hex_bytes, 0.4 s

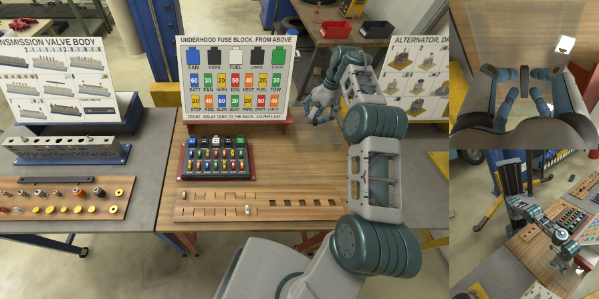R 388 592 595, 0 100 0, -71 0 71, 40, tips 0 -29 157, 30 0 158, 0 30 158, -29 0 158. Base. Head 29 54. Camera 675, 0 81 58, 100 0 0

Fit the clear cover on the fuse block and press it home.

7FE80280B800800800DF78008857FA76A80080280076580189D800802800800800800800
